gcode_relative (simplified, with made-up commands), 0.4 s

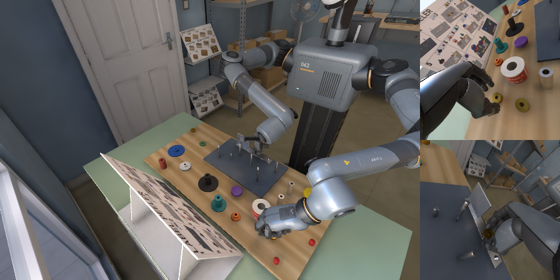R 452 -54 44, 0 0 -100, -80 -61 0, 19, tips 17 29 123, 25 66 125, 6 65 124, -13 40 66. L 710 179 56, 0 -1 -100, -61 79 0, 38, tips 17 -20 124, 26 -74 125, 6 -75 125, -13 -40 67. Base. Camera 1032 288 662, -52 -57 -64, -70 71 -6

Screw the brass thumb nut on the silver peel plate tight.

T1 G91 G1 X0.1 Y-2.2 Z-0.6 A0.0 B-0.2 C-45.2 S3.0
T1 M100 (thumb) 0.4 3.4 -1.6
T1 M100 (index) 0.1 -2.4 -1.1
T1 M100 (middle) 0.0 -2.9 -0.6
T1 M100 (ring) 0.0 0.1 -2.1
T2 G91 G1 X0.0 Y0.0 Z0.0 A0.0 B0.0 C0.0 S38.2
